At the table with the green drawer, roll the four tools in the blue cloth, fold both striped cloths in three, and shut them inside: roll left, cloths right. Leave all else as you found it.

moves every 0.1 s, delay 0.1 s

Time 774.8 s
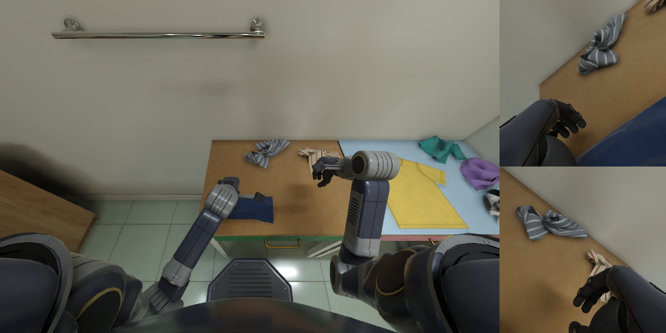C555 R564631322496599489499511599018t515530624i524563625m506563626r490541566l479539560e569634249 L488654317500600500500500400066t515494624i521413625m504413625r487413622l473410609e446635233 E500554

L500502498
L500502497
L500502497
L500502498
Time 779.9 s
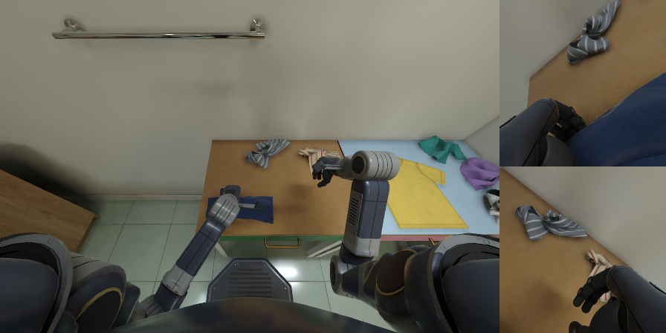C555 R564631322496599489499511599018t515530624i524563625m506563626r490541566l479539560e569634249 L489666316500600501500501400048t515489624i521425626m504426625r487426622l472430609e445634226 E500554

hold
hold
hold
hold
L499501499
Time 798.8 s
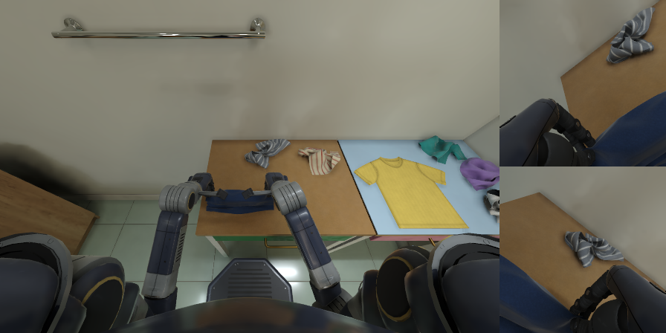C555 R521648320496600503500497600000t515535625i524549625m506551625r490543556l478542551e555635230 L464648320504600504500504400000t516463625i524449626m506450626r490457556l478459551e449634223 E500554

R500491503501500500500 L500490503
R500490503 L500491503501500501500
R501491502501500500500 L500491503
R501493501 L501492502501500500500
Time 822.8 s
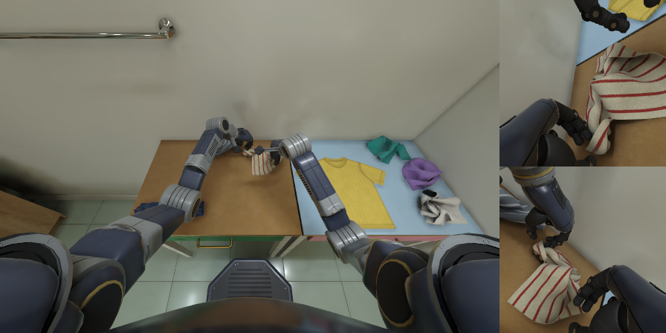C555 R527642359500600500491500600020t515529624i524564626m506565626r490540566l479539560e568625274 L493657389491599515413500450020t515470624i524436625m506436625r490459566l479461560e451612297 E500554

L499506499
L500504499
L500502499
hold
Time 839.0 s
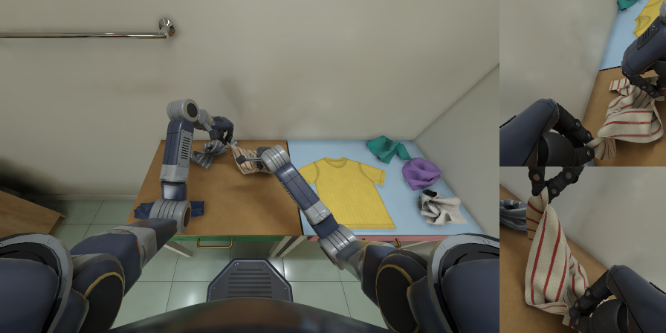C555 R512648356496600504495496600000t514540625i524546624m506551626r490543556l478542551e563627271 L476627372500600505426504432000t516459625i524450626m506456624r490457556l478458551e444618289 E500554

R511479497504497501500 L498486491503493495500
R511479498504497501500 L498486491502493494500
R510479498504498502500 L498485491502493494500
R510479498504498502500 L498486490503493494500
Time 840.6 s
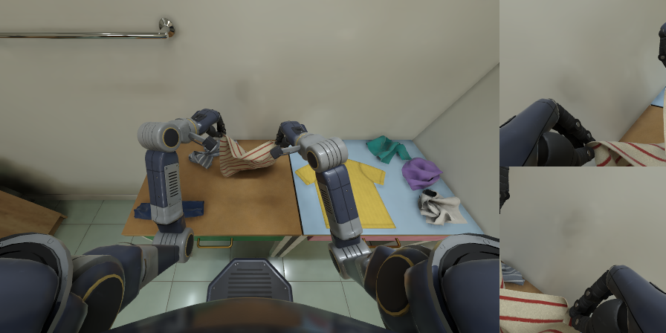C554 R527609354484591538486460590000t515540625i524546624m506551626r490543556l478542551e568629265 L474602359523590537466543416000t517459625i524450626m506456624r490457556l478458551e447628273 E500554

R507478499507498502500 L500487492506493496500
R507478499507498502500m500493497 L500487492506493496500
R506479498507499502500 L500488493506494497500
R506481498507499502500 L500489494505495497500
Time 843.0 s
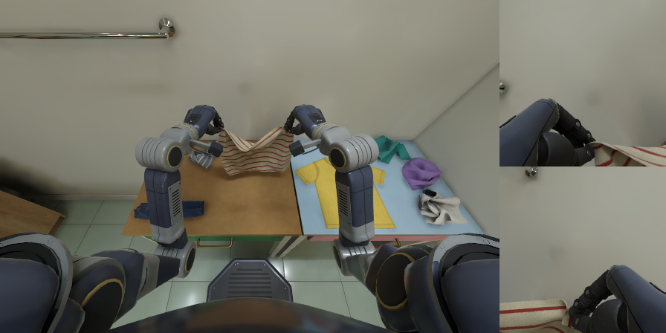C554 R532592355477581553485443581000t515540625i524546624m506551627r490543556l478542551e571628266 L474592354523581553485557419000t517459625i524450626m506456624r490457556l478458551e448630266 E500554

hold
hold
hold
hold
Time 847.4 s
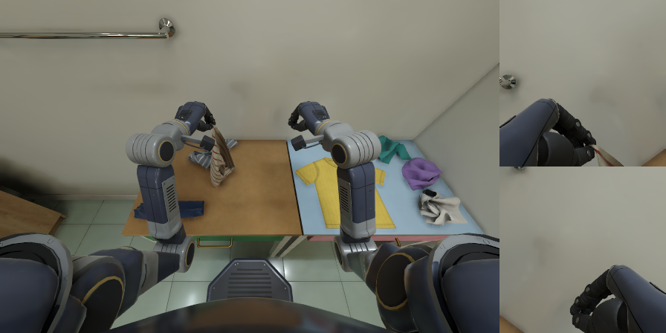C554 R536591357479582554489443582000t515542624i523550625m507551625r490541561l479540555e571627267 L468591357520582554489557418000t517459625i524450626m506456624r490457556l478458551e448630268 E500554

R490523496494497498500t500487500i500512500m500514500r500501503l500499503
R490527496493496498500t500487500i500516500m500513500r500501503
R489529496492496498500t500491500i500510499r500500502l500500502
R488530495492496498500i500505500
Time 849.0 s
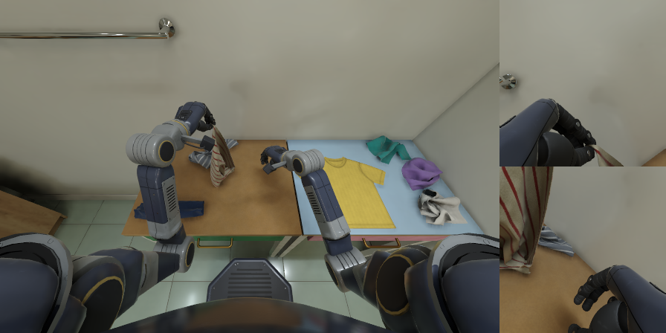C554 R518640350482598509466485593024t515527624i524567625m507566625r490540566l478539559e565631259 L468591357520582554489557418000t517459625i524450626m506456624r490457556l478458551e448630268 E500554

hold
hold
hold
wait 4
R499499500500501502500
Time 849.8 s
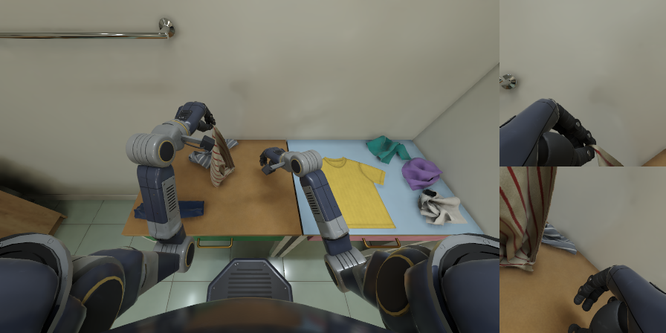C554 R517642350482598508465486593024t515527624i524567625m507566625r490540566l478539559e565631259 L468591357520582554489557418000t517459625i524450626m506456624r490457556l478458551e448630268 E500554

R497500501500502504500
R494501501499505507500
R491502501499508509500
R489503502499509511500
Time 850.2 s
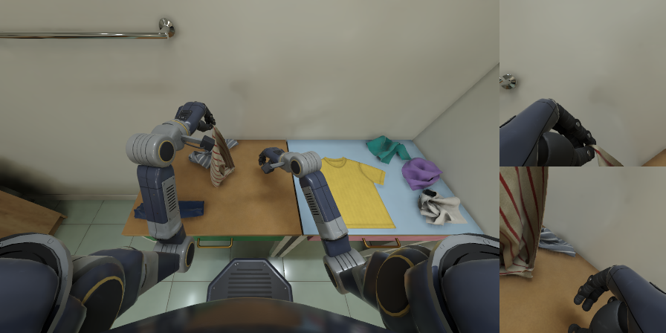C554 R515642350475596508472485595024t515527624i524567625m507566625r490540566l478539559e564631258 L468591357520582554489557418000t517459625i524450626m506456624r490457556l478458551e448630268 E500554

R489504502499509512500
R489503502499509512500
R489503501499509512500
R489503502499509512500
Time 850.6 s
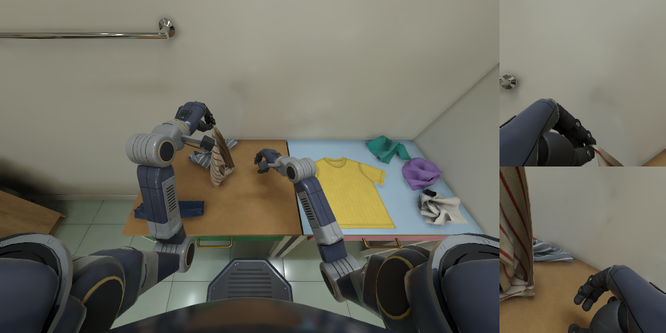C554 R509644352459590511488483598024t515527624i524567625m507566625r490540566l478539559e561632254 L468591357520582554489557418000t517459625i524450626m506456624r490457556l478458551e448630268 E500554

R489504502499510512500
R489504502499510513500
R488504501498509513500
R488503501498509512500
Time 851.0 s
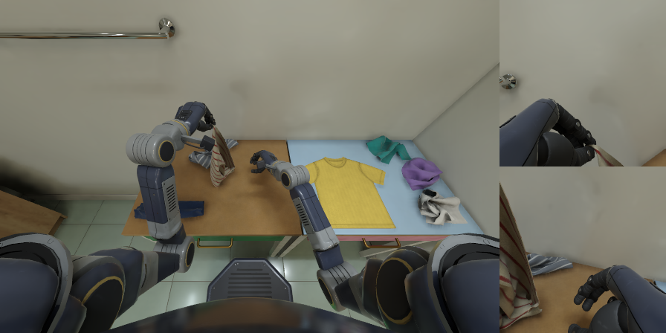C554 R504645353444581516506485599024t515527624i524567625m507566625r490540566l478539559e559633250 L468591357520582554489557418000t517459625i524450626m506456624r490457556l478458551e448630268 E500554

R488503501499510512500
R488504502499510512500
R489504502499509512500
R489504501499509512500
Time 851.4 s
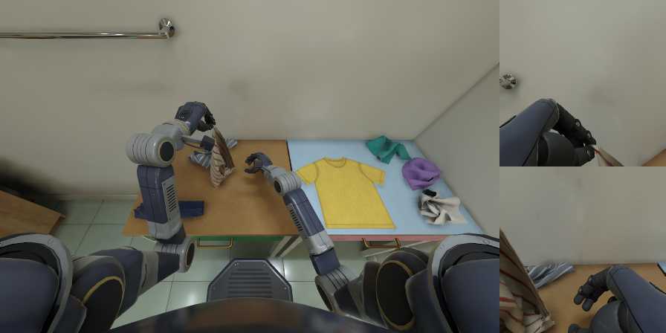C554 R498647355433570523523490597024t515527624i524567625m507566625r490540566l478539559e557633247 L468591357520582554489557418000t517459625i524450626m506456624r490457556l478458551e448630268 E500554

R488504501499509512500
R488503501499509511500
R490504501499509510500
R493502501499506508500
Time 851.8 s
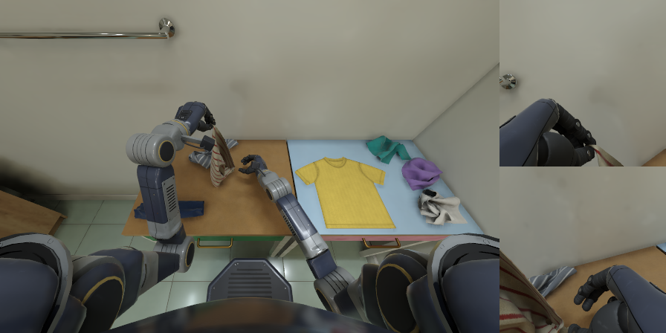C554 R492648356425558532537497593024t515527624i524567625m507566625r490540566l478539559e556634246 L468591357520582554489557418000t517459625i524450626m506456624r490457556l478458551e448630268 E500554

R495501500500504506500
hold
hold
hold
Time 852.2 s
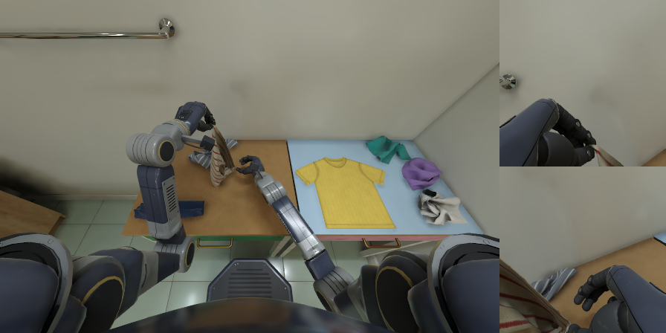C554 R490649357423553536542500591024t515527624i524567625m507566625r490540566l478539559e556634246 L468591357520582554489557418000t517459625i524450626m506456624r490457556l478458551e448630268 E500554

R498501500
R495502501
R492503503
R490503504
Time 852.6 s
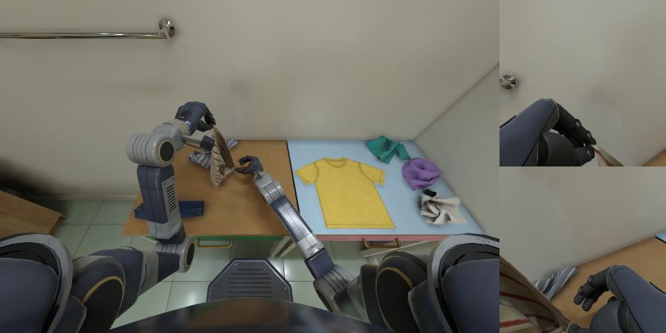C554 R489649357423553536542500591024t515527624i524567625m507566625r490540566l478539559e556633247 L468591357520582554489557419000t517459625i524450626m506456624r490457556l478458551e448630268 E500554

R489504504
R489504503
R489504504
R489504504
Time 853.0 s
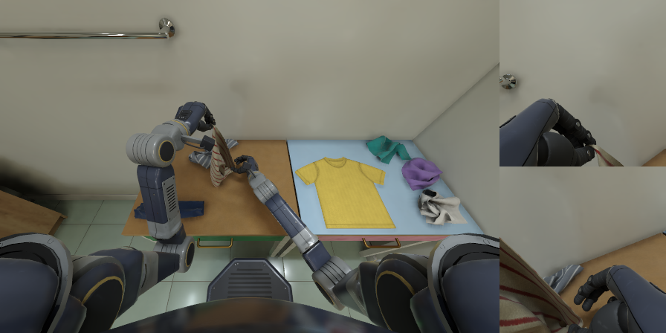C554 R484651359423553536542500591024t515527624i524567625m507566625r490540566l478539559e556633252 L468591357520582554489557418000t517459625i524450626m506456624r490457556l478458551e448630268 E500554

R491502503
R494501501
R498500500
hold
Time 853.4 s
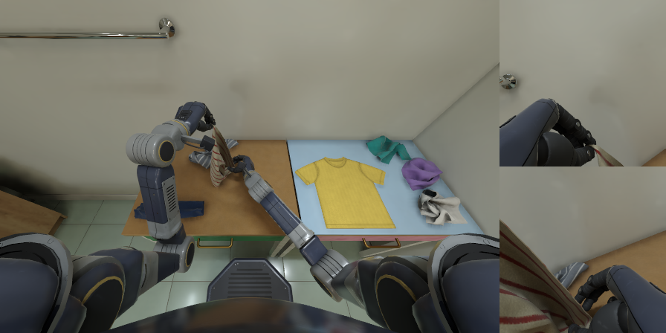C554 R480653361423553536542500591024t515527624i524567625m507566625r490540566l478539559e556633256 L468591357520582554489557418000t517459625i524450626m506456624r490457556l478458551e448630268 E500554

hold
R500500499
hold
Rt500504500i500495500m500496500
hold
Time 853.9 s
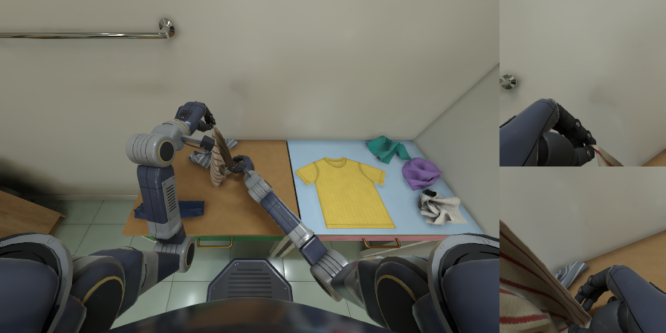C554 R480653361423553536542500591024t515527624i524567625m507566625r490540566l478539559e556633256 L468591357520582554489557418000t517459625i524450626m506456624r490457556l478458551e448630268 E500554

Rt500504500i500494500m500496500
Rt500504500i500494500m500495500
Rt500504500i500494500
Rt500504500i500494500m500495500
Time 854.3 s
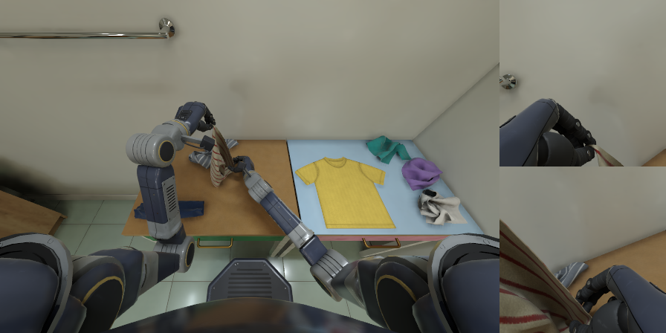C554 R480653361423553536542500591012t515532624i524559626m507560625r490540566l478539559e556633256 L468591357520582554489557418000t517459625i524450626m506456624r490457556l478458551e448630268 E500554

Rt500504500i500494500m500495500
Rt500504500i500494499m500495500
Rt500504500i500494499m500495500
Rt500504500i500495499m500495500
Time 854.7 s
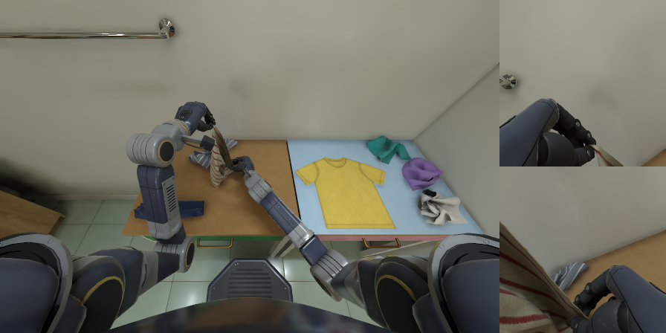C554 R480653361423553536542500591000t515537624i524551625m507554625r490540566l478539559e556633256 L468591357520582554489557418000t517459625i524450626m506456624r490457556l478458551e448630268 E500554

Rt500504500i500496499m500495500
Rt500505500m500495500
Rt500507499
Rt500506499i499500500m499497498
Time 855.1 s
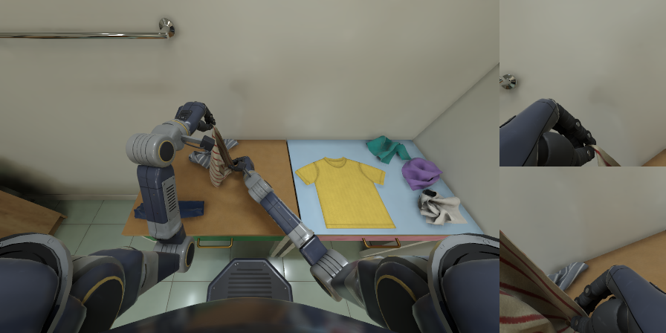C554 R480653361423553536542500591000t515538626i525549625m507551627r490540566l478539559e556633256 L468591357520582554489557418000t517459625i524450626m506456624r490457556l478458551e448630268 E500554

Rt501510497i498497499m499494497r500500499l501500499
Rt501514495i497495498m499492496r500500497l501501497
Ri498494498
Rr500500497l501500497
Rr500500497l500500498
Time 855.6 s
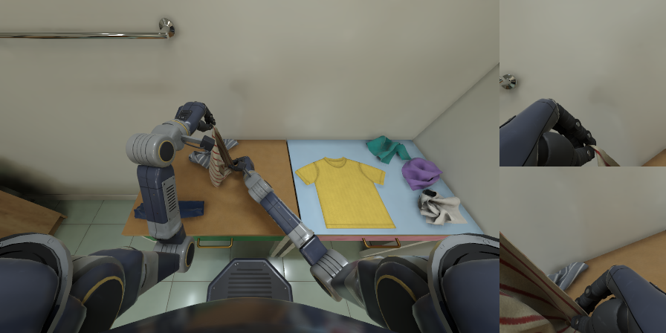C554 R480653361423553536542500591000t515539625i524549625m507550627r490540563l479540557e556633256 L468591357520582554489557418000t517459625i524450626m506456624r490457556l478458551e448630268 E500554

Rl500500498
Rt501514495r500500497l500501498
Rl500501498
Rr500501497l500501498
Rl500501498
Rr500501498
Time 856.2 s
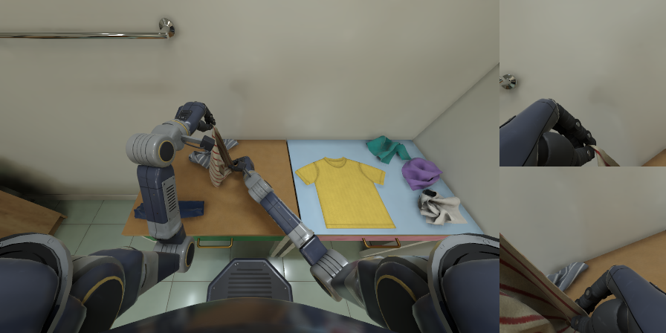C554 R480653361423553536542500591000t515538625i524548625m507550626r490541558l478541553e556633256 L468591357520582554489557418000t517459625i524450626m506456624r490457556l478458551e448630268 E500554

Rr500501498l500501499
hold
Rr499501499
Rr499501499
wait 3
R503497499500500499500
R507495499499499498500e505499502
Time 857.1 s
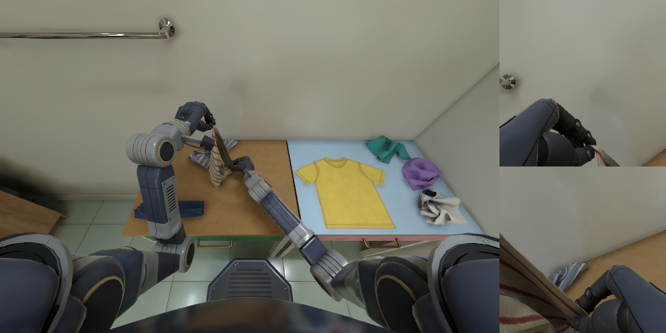C554 R480653361423553536542500591000t515538625i524548625m507550626r490543556l478542551e556633256 L468591357520582554489557418000t517459625i524450626m506456624r490457556l478458551e448630268 E500554

R513492499499499496500
R517488499500498494500 L501500499
R519487498500498493500
R521486498499498492500 L501500499
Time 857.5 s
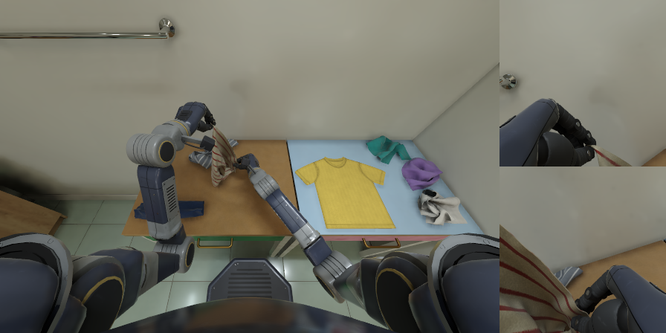C554 R487649361427559534540498591000t515538625i524548625m507550626r490543556l478542551e558633255 L468591357520582554489557418000t517459625i524450626m506456624r490457556l478458551e448630268 E500554

R521485498499498492500
R520485498500497492500 L500501499
R520485498501497492500
R520484499502498492500 L501500499
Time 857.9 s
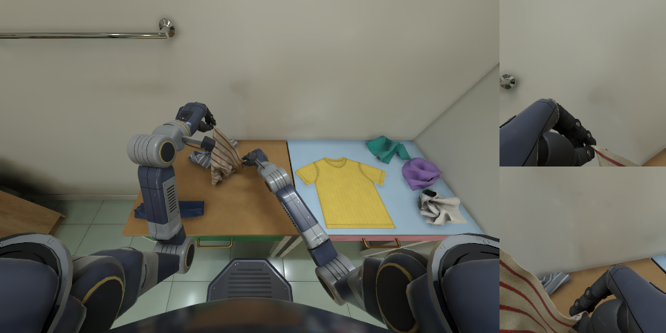C554 R495644360432567531537494593000t515538625i524548625m507550626r490543556l478542551e559633254 L468591357520582554489557419000t517459625i524450626m506456624r490457556l478458551e448630267 E500554

R519484499502498491500
R519483498502498491500 L501500498
R519483498502498491500
R519483498502497491500 L500500499
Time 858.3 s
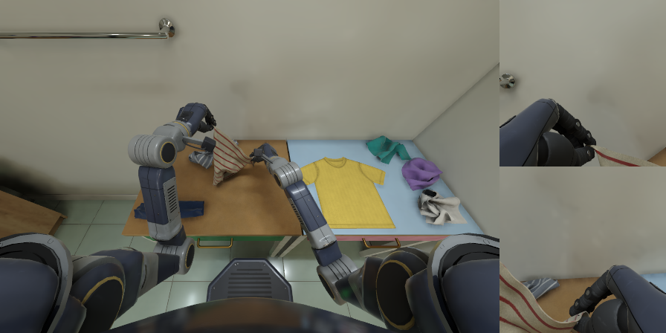C554 R505636359442575531532486594000t515538625i524548625m507550626r490543556l478542551e560633254 L468592357520582554489557418000t517459625i524450626m506456624r490457556l478458551e448630267 E500554

R518483498503497492500 L500501499
R518483498503498491500
R516481498504498491500 L501500499
R514479498505497491500
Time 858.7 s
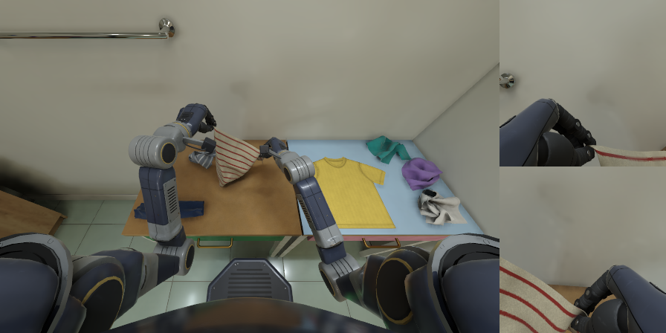C554 R513629359452581533526478594000t515538625i524548625m507550626r490543556l478542551e561632255 L468592357520582554489557419000t517459625i524450626m506456624r490457556l478458551e448630267 E500554

R513478497505497491500e509497509
R513478497505497491500e510497510 L500500499
R513478498505497491500e507497509
R512478498505497491500 L500500499
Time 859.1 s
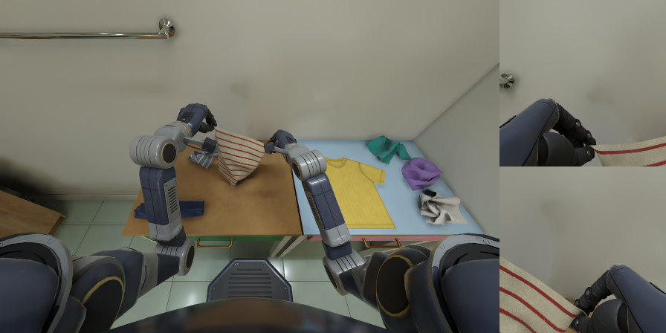C554 R520619358462585537518467593000t515538625i524548625m507550626r490543556l478542551e564631258 L468592357520582554489557418000t517459625i524450626m506456624r490457556l478458551e448630267 E500554

R512478497505497491500 L500501499
R511478497506497491500
R509477497507497492500 L501500498
R507476497507497493500
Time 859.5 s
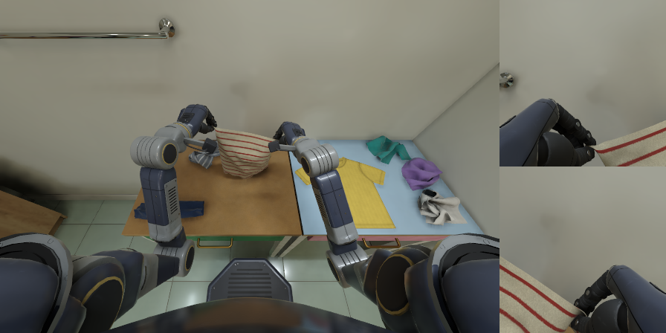C554 R525610358472586543508457590000t515538625i524548625m507550626r490543556l478542551e566630261 L468593357520582554489557418000t517459625i524450626m506456624r490457556l478458551e448630266 E500554

R507475497507496493500
R507476497507496493500 L500500499
R506477497506496493500
R505479497506497494500 L500500499
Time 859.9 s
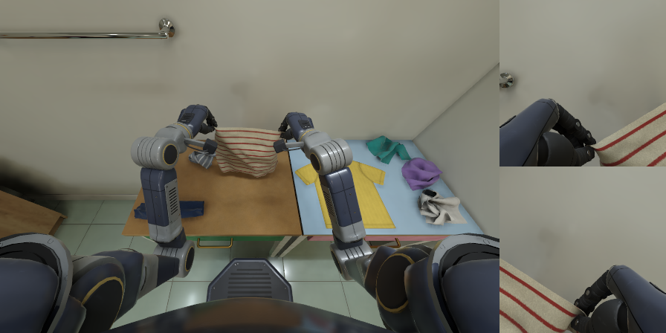C554 R529599357478584550498448585000t515538625i524548625m507550626r490543556l478542551e569629265 L469593357520582554489557419000t517459625i524450626m506456624r490457556l478458551e448631266 E500554

R504485498505498496500 L500500499
R503490498503498497500 L500500499
hold
hold
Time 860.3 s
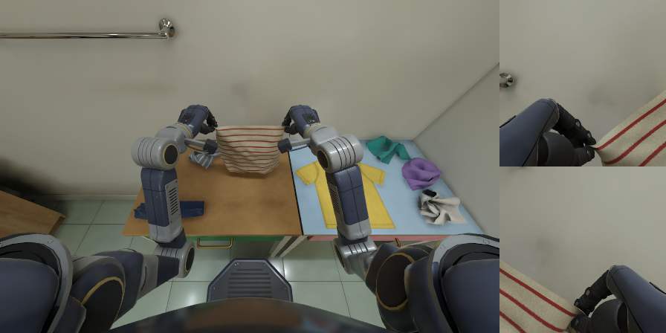C554 R531593357482582555491443582000t515538625i524548625m507550626r490543556l478542551e572627268 L469593357520582554489557419000t517459625i524450626m506456624r490457556l478458551e448631265 E500554

hold
hold
hold
hold
